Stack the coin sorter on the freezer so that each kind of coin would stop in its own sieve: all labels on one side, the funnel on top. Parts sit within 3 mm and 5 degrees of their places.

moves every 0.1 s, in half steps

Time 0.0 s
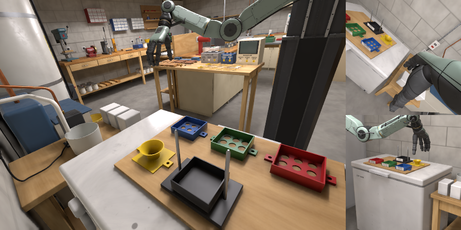C527 R485533473500600500446500416115t519487648i527625649m505626650r484626645e572506470

hold
R504504490
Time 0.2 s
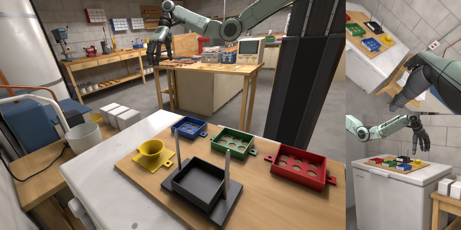C527 R485533473500600500446500416115t519487648i527625649m505626650r484626645e572506470

R507510476
R513520454500502500500
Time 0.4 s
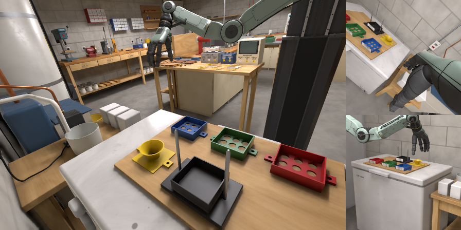C527 R486535469500600500446500416115t519487648i527625649m505626650r484626645e572508469

R518530434500504500500
R522538419500504500500
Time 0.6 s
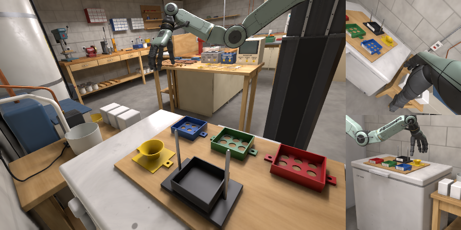C527 R488539461500600500444500417115t519487648i527625649m505626650r484626645e575513465

R524542411500504500500
R524542411
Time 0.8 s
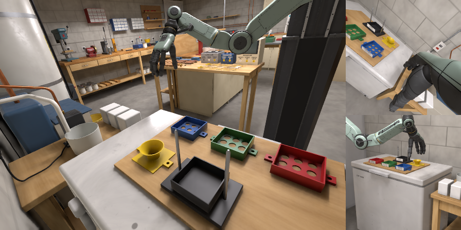C527 R491543451500600500443500418115t519487648i527625649m505626650r484626645e579520459

R524540411500504500500
R524540411
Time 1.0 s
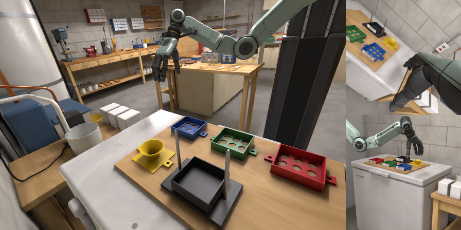C527 R494548442500600501442500419115t519487648i527625649m505626650r484626645e583525453

R524542411498504500500
R524542411498504500500
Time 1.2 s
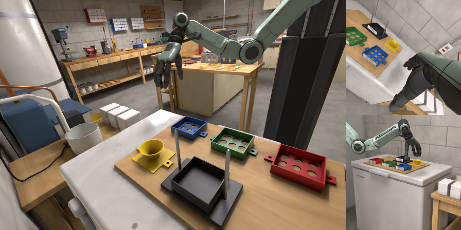C527 R496552432500600500440500420115t519487648i527625649m505626650r484626645e587530448

R524542413500504500500
R526540413500504500500
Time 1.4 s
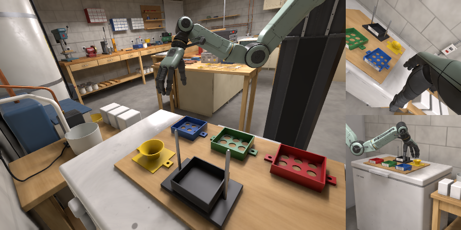C527 R499557422500600501439500421115t519487648i527625649m505626650r484626645e591534443

R526540411
R524540411498504500500
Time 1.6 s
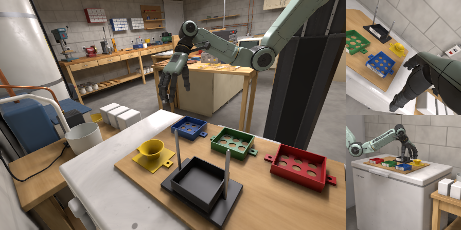C527 R502561412500600500438500421115t519487648i527625649m505626650r484626645e595537439

R524542411
R524540413500504500500
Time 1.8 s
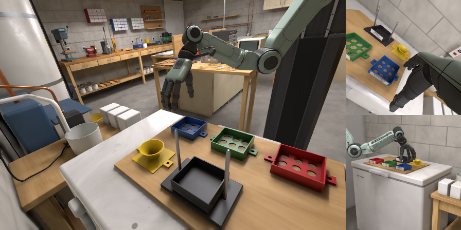C527 R505566402500600500437500422115t519487648i527625649m505626650r484626645e599540435

R524540415500504500500
R522536425
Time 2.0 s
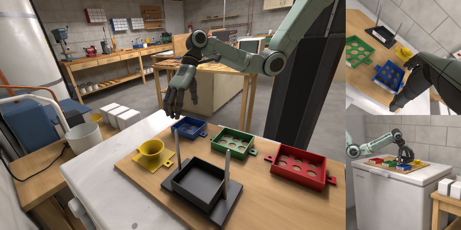C527 R507571393500600501436501423115t519487648i527625649m505626650r484626645e602542431

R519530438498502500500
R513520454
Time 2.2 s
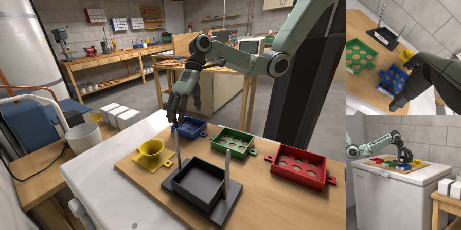C527 R509574387501600500435500424115t519487648i527625649m505626650r484626645e605543428

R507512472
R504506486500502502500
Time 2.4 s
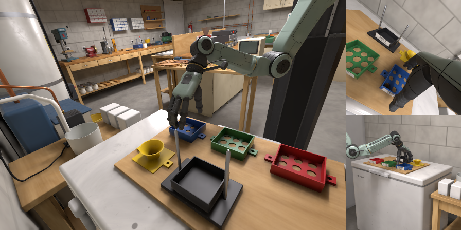C527 R510574385500600500435500424115t519487648i527625649m505626650r484626645e606543427

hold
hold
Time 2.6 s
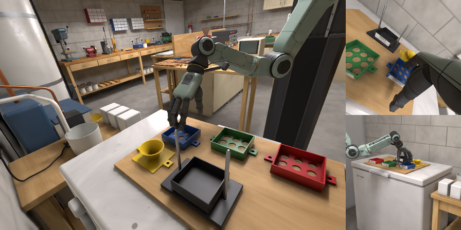C527 R510575384500600500434500424115t519487648i527625649m505626650r484626645e606543427

R500500500
hold
R496496494
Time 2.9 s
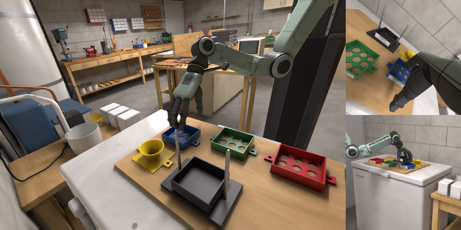C527 R510575384500600500435500424115t519487648i527625649m505626650r484626645e606543427

R490490486
R479486474
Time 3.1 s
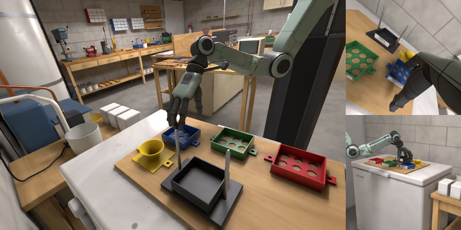C527 R509574383500600500435500424115t519487648i527625649m505626650r484626645e605543426

R471486463500502500500
R469494459
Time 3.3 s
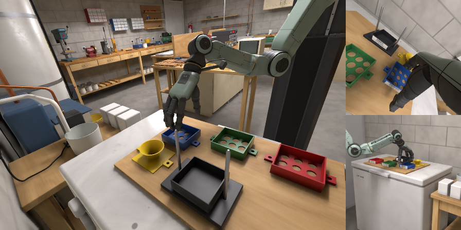C527 R506572379500600500434500425115t519487648i527625649m505626650r484626645e602541424

R473506463500502500500
R481512474
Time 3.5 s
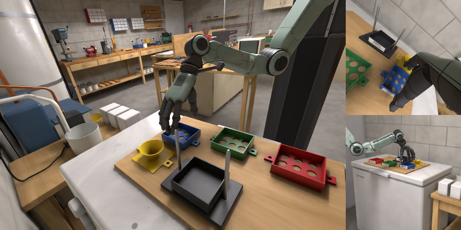C527 R503573374500600500434501425115t519487648i527625649m505626650r484626645e599538422

R488512486498502500500
R494506492
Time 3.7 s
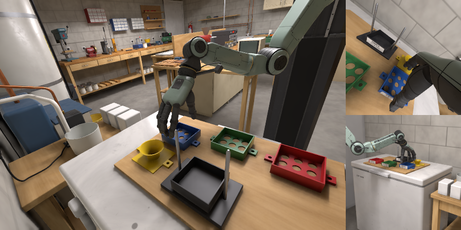C527 R501574373501600500433501425115t519487648i527625649m505626650r484626645e598538421

hold
hold
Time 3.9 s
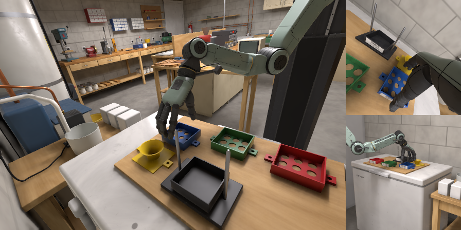C527 R501574372501600500433500426115t519487648i527625649m505626650r484626645e597537421

R502502500
R500512500
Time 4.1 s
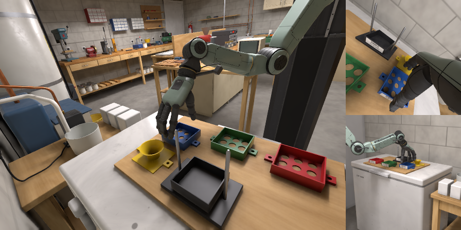C527 R501575372500600500433500426115t519487648i527625649m505626650r484626645e598538421

R500524500
R500534500
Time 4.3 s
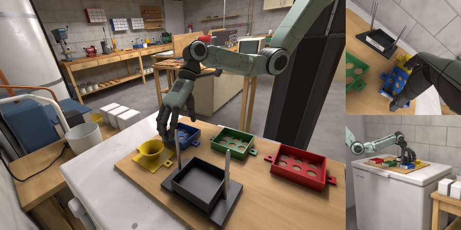C527 R501577372501600500433500426115t519487648i527625649m505626650r484626645e598538421

R498538500500500502500t500502501i500498501m500498500r500498500
R500530500t500505501i500495501m500495500r500495500
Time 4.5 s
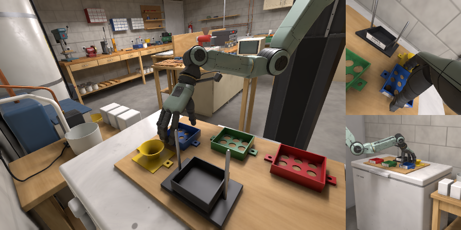C527 R501582372500600500433500426115t519488648i527624649m505625650r484626645e599538421

R500518500t500505501i500495501m500495500r500495500
R500508500t500507500i500495500m500495500r500495500
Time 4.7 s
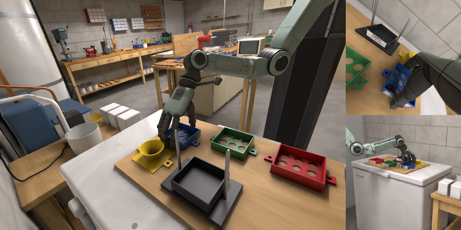C527 R501584372500600500433500426110t520492649i527620650m505621650r484622645e599539422

Rt500505500i500496500m500495500r500495500
Rt500502500i500499500m500499500r500496500
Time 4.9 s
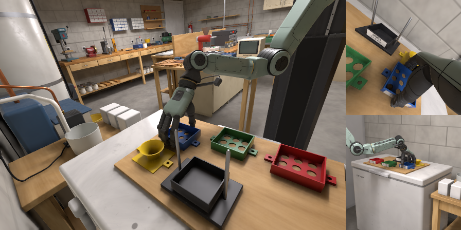C527 R501584372500600500433500426103t520496649i527618650m505618650r484619645e599539422

Rt500508502i500496501m500498500r500496500
Rt500517503i500492502m500496501
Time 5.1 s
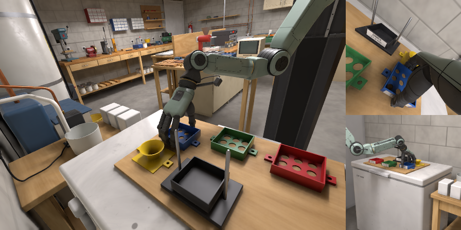C527 R501584372500600500433500426103t520496649i527617650m505618650r484617645e599539422

Rt500521502i500489502m500495500r500497500
Rt500519502r500496501
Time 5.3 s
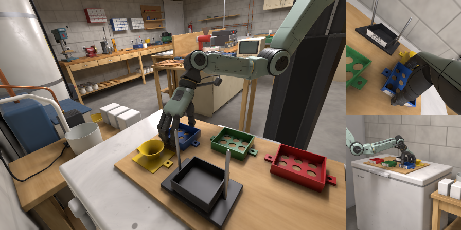C527 R501584372500600500433500426100t520498650i527617650m505617650r484617645e599539422

Rt500519501i500488502m500494500
R500496500
R500486500
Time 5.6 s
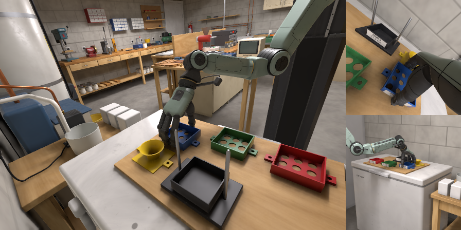C527 R501583372500600500433500426100t520498649i527617651m505617650r484616646e599539422

R500470500
R502450492
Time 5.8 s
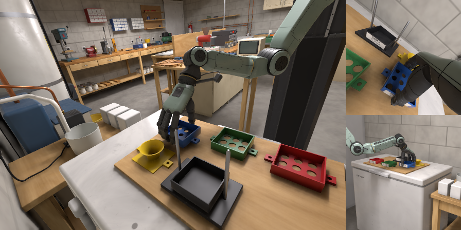C527 R501579372500600500433500426100t520498649i527617651m505617650r484616646e599538421

R503428478
R505414462
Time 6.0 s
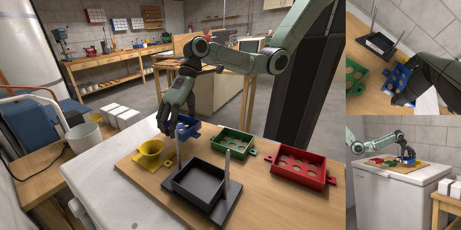C527 R501571369499600500433499426100t520498649i527617651m505617650r484616646e598537420

R509412450
R511416440
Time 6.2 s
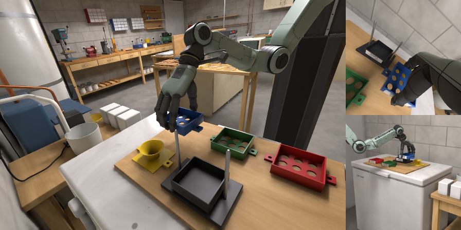C527 R502561363499600500433499426100t520498649i527617651m505617650r484616646e595535417

R509416438
R510420436
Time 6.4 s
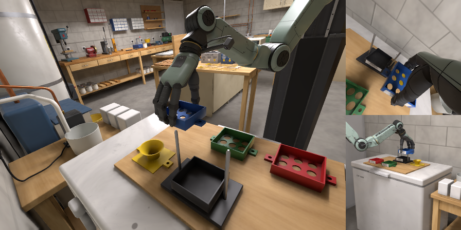C527 R503554358499600500433499426100t520498649i527617651m505617650r484616646e593532413

R512426432
R514440420500498500500
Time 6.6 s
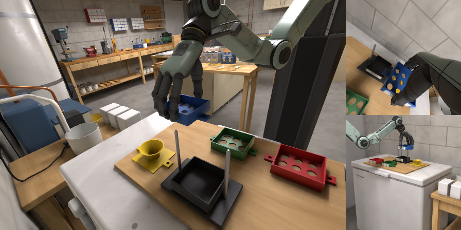C527 R505544348499600500433499426100t520498649i527617651m505617650r484616646e590529408

R514462408
R516482404500498500500t498519501m500495500r500497500
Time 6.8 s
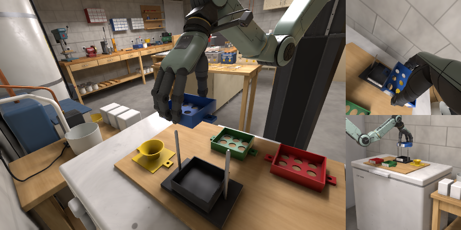C527 R506541337500600500434500425100t520498649i527617651m505617650r484616646e589525402

R516492404
R514498414
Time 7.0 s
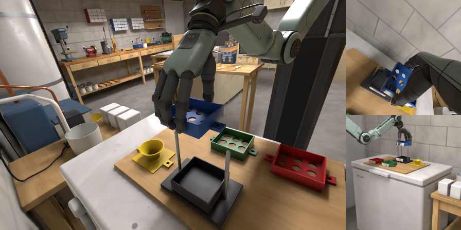C527 R508541327500600500434500425099t519498649i527617651m505617650r484616645e589522396

R512500430
R509504452498498500500
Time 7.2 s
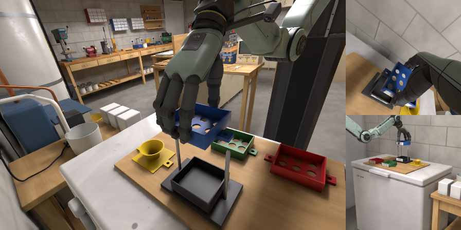C527 R509541321500600500434500425099t519498649i527617651m505617650r484616645e589520392

R503512476
R500514492
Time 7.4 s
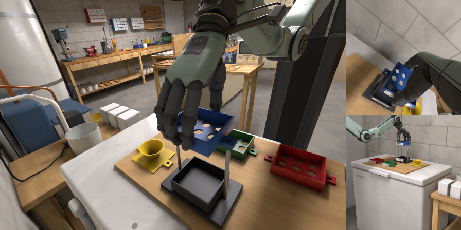C527 R510542318500600500435500424099t519498649i527617651m505617650r484616645e589519391

R500512500
R500506500
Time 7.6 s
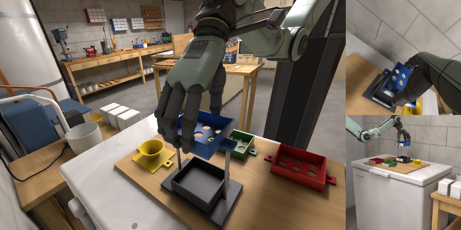C527 R510544318500600500435500424099t519498649i527617651m505617650r484616645e590519391

Rt501519501r500496501
hold
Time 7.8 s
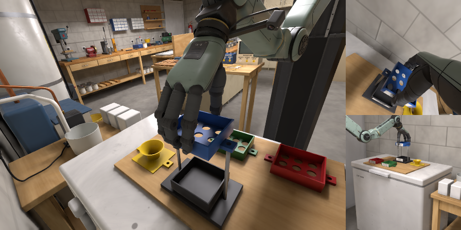C527 R510544318500600500435500424099t519498649i527617651m505617650r484616646e590519391

hold
R502508502
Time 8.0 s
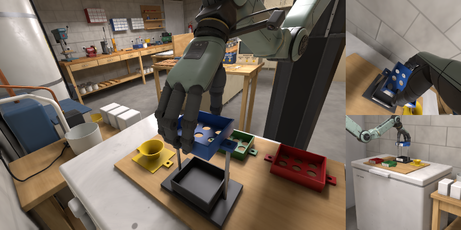C527 R510544318500600500435500424099t520498649i527617651m505616650r484616646e590519391

R502516502498502502500
R502520502
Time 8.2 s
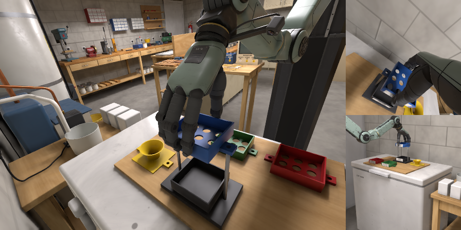C527 R510545318499600499434499425099t520498649i527617651m505616650r484616646e591521392

R502526500498500500500
R500542500
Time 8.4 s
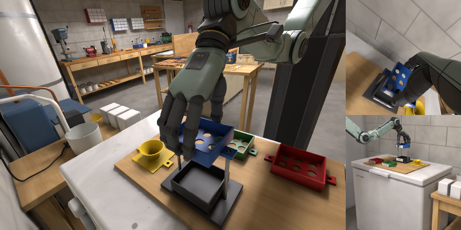C527 R510548318499600498434498425099t520498649i527616651m505616650r484616646e591522392

R500560500
R500574500t500519502r501497500
